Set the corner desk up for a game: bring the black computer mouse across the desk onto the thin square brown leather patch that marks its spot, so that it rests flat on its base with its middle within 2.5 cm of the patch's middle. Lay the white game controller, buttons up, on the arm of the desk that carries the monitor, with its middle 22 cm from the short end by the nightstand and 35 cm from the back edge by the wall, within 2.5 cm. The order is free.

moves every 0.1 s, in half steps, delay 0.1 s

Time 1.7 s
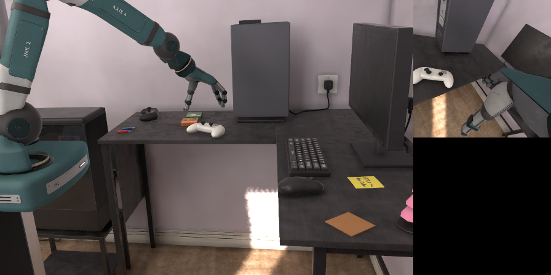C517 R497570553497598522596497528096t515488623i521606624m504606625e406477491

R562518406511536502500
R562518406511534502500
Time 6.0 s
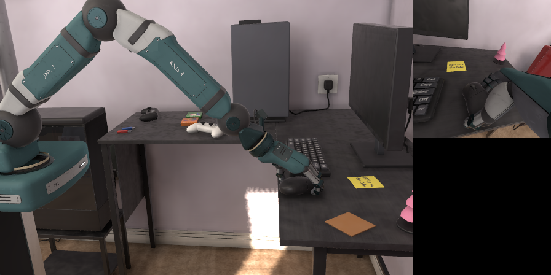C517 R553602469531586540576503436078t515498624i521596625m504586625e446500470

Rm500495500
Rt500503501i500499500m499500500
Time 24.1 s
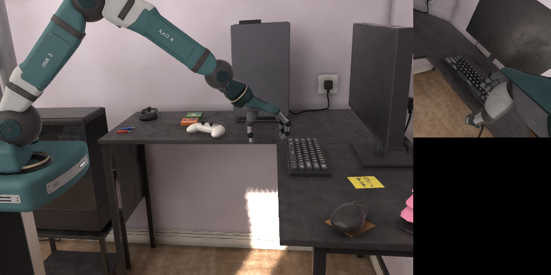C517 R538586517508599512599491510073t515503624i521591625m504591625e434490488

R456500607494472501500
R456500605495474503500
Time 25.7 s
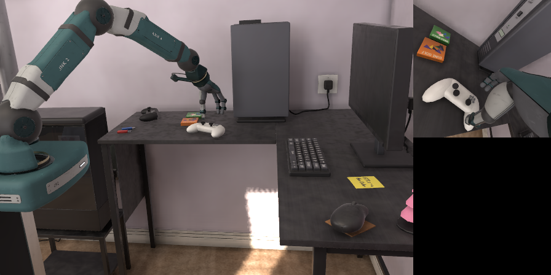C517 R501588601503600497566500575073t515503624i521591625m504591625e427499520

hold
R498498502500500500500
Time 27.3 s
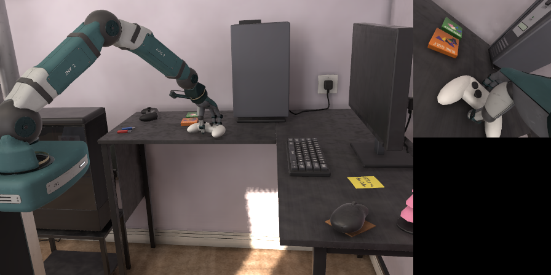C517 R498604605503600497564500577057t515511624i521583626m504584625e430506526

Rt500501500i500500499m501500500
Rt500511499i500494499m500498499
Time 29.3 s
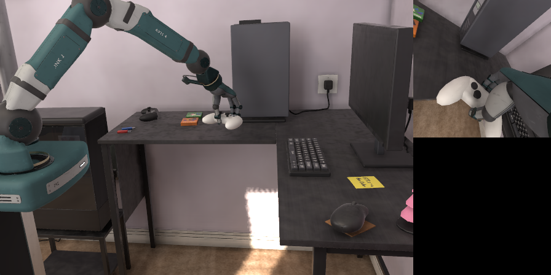C517 R515587572503600497579500562047t515516624i521577625m504577625e429494509

R550498396500520500500
R552498395500520500500
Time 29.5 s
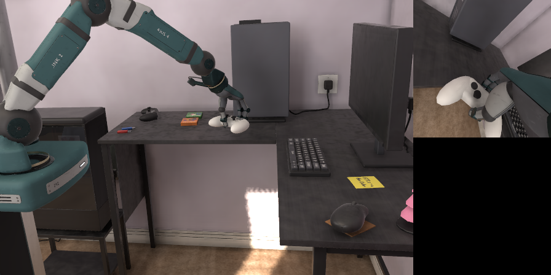C517 R520588561502600497583500556047t515516624i521577625m504577625e430492505

R550498396500520500500
R550498396500520500500
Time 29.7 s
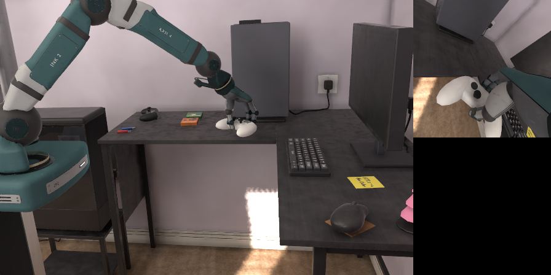C517 R525587551502600497587500549047t515516624i521577625m504577625e432492501

R550498396498520500500
R550500396498518500500
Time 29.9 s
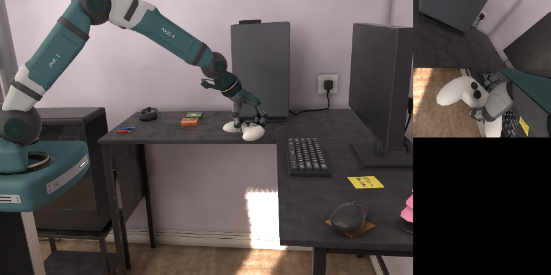C517 R530587540502600497591500543047t515516624i521577625m504577625e433492498

R550500396498518500500
R550498396500520500500
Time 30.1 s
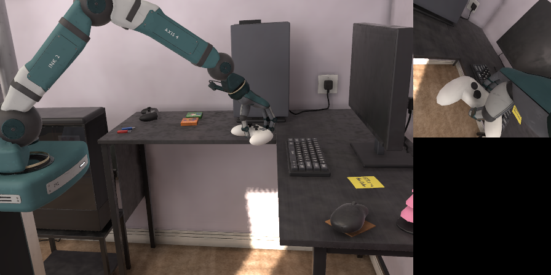C517 R536588529501600496593501536047t515516624i521577625m504577625e435492494

R550496396500520498500
R550498396500518498500
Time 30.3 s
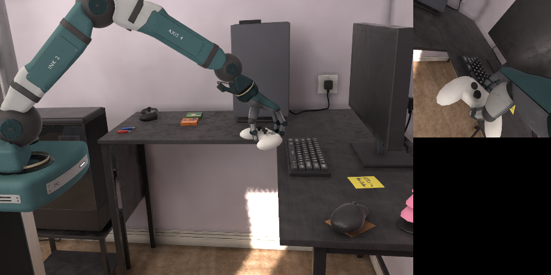C517 R541587519501600496596501529047t515516624i521577625m504577625e438493491

R550498396500518500500
R550498396500518500500
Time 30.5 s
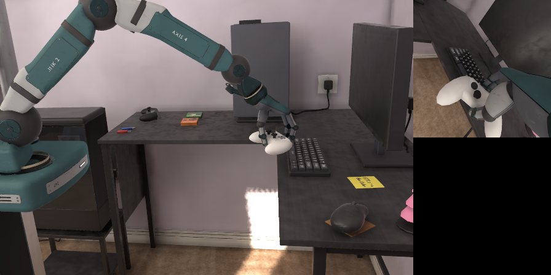C517 R546587508501600496597500523047t515516624i521577625m504577625e440495487

R548498396500518498500
R548500396500518498500
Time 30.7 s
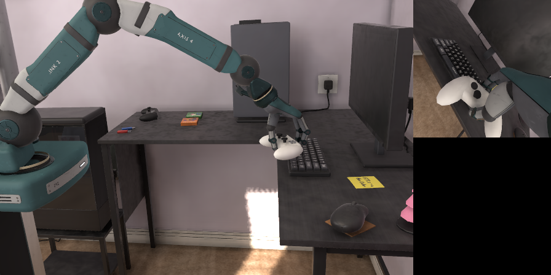C517 R552587497500600496599500516047t515516624i521577625m504577625e443497483

R548504396500516500500
R545520401498516500500
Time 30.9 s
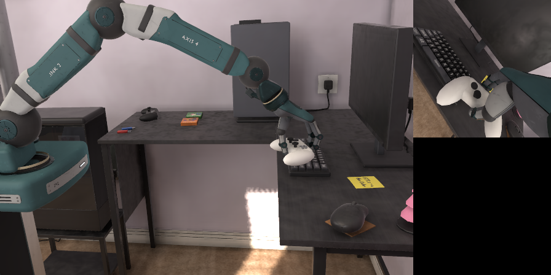C517 R557588486500600496600500509047t515516624i521577625m504577625e446500480

R541536412500514498500
R526548440
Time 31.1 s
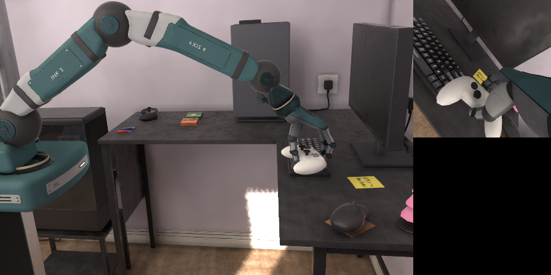C517 R561591476500600496600501504047t515516624i521577625m504577625e450504476

R514550469500504500500
R504532489
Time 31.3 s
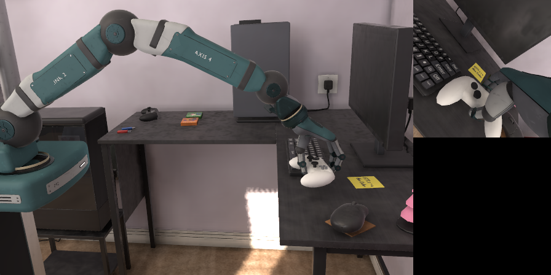C517 R564596471500600496600500501047t515516624i521577625m504577625e453509473

R501510496500500498500t501528493m501491498
hold
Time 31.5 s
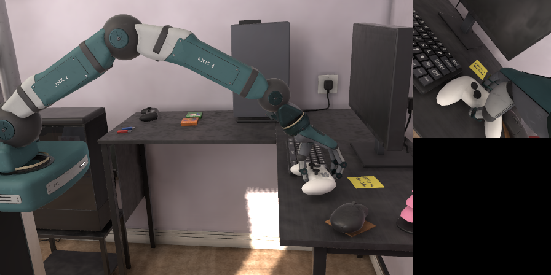C517 R565599470499600496600501501047t515516624i521577625m504577625e455511473

hold
R500510500
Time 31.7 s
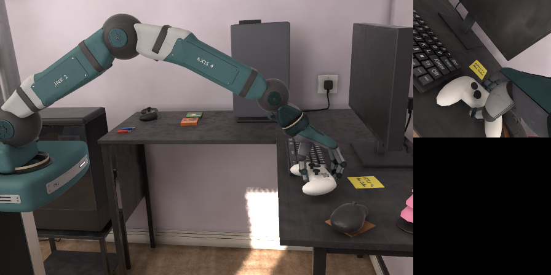C517 R564599470500600496600500501046t514516624i521577625m504578625e455511473

R500522500
R500522500
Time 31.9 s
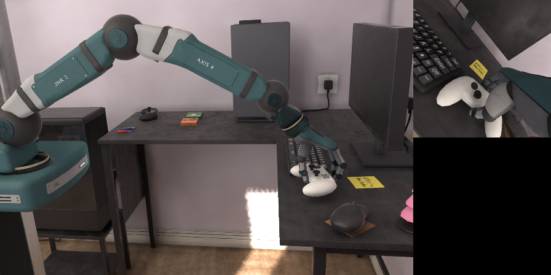C517 R564600470500600496600500501046t514516624i521577625m504578625e455511473

R500516500t501521496i500487497m500493498
R500508500t500507499i500495499m500497499
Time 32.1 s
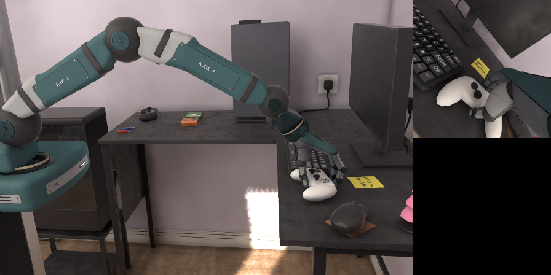C517 R565603470500600496600500501046t514516624i521577625m504578625e456512473

Rt500499500i500501500m500501500
Rt500497500i500503500m500503500
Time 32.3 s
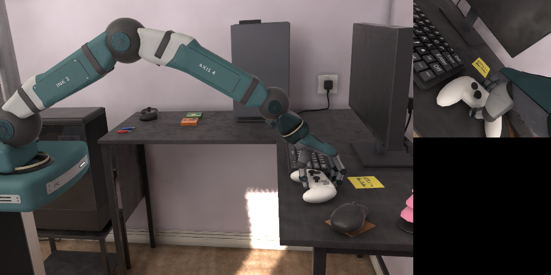C517 R565604470500600496600500501048t514515624i521578625m504578625e456513472

Rt500496500i500505500m500505500
Rt501491500i500510500m500510500
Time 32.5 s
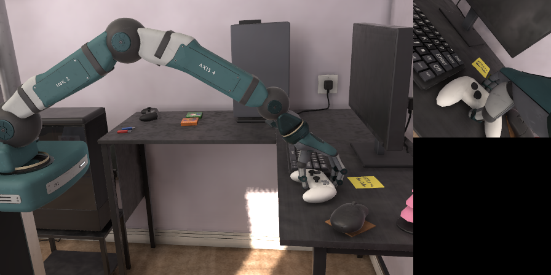C517 R565603470500600496600500501052t514513624i521580625m504580625e456513473

Rt501493500i500506500m500506500
Rt501496500m500503500
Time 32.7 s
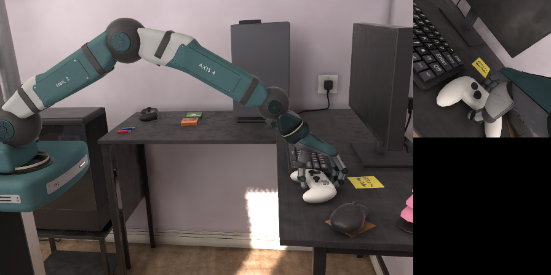C517 R565603470500600496600500501062t515509624i521585625m504586625e456513473

hold
hold
R498474500t500489500i500512500m500511500
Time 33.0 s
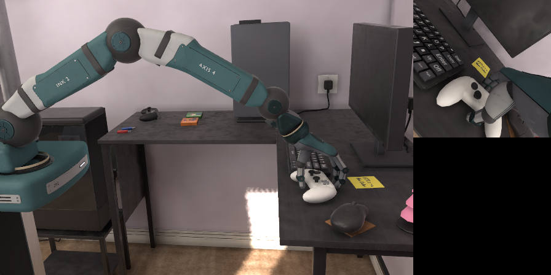C517 R565603470500600496600500501065t515507624i521586625m504587625e456513473

R496448499t500481499i500516500m500519500
R487424498
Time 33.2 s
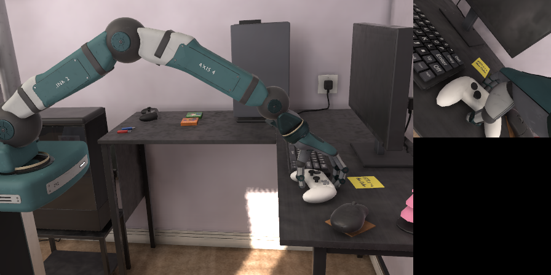C517 R565602470500600496600500501070t515505624i521589626m504589626e455512473

R476414501i500508499
R456414503i500504499
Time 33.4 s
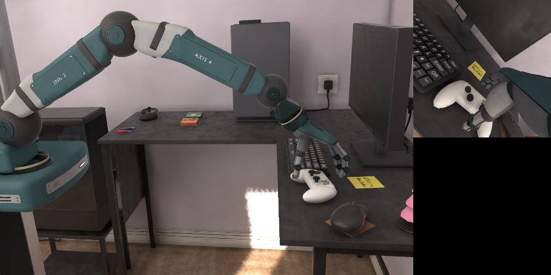C517 R563594470500600496600500501096t515490624i521602625m504603626e453508473

R443422501
R445440501
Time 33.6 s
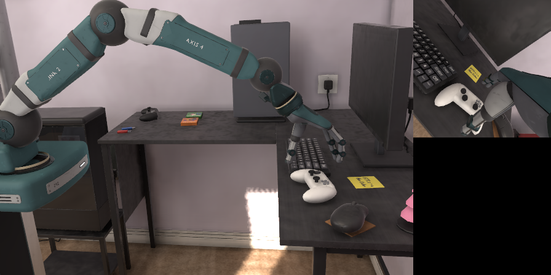C517 R559585471501600496600499501096t515488623i521605625m504606625e447501473

R453456501
R474478501
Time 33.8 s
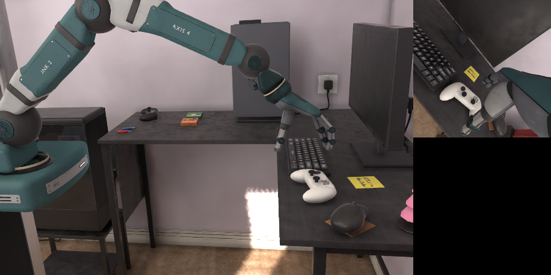C517 R553578471501600496600499501096t515488623i521606624m504606625e441495473

R490492500
hold
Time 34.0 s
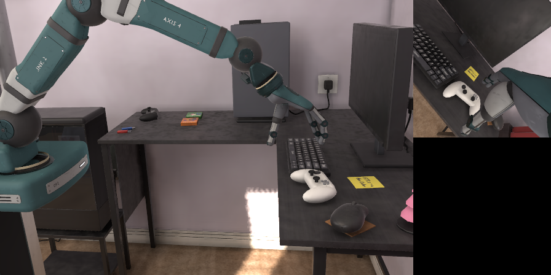C517 R550575471501600496600499501096t515488623i521606624m504606625e438492473

hold
hold
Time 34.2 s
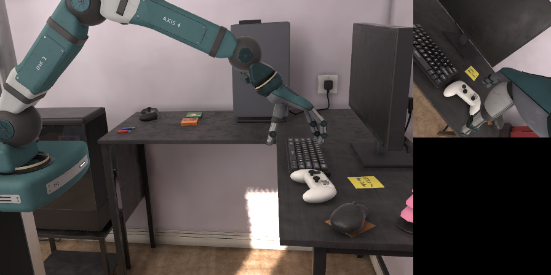C517 R549575471500600496600500501096t515488623i521606624m504606625e438492473

hold
hold
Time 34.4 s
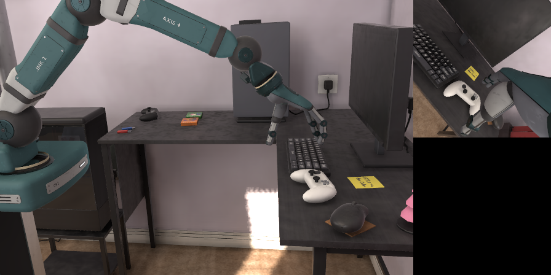C517 R549575471500600496600500501096t515488623i521606624m504606625e438492473

hold
hold
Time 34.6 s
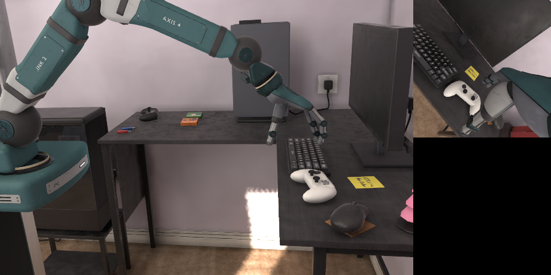C517 R549575471500600496600500501096t515488623i521606624m504606625e438492473

hold
hold
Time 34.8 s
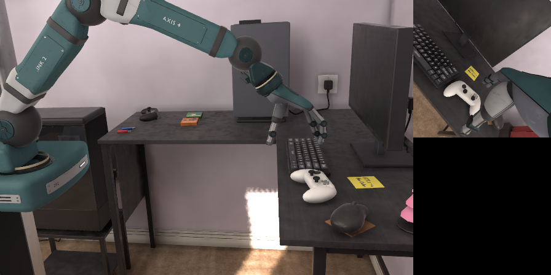C517 R549575471500600496600500501096t515488623i521606624m504606625e438492473

done
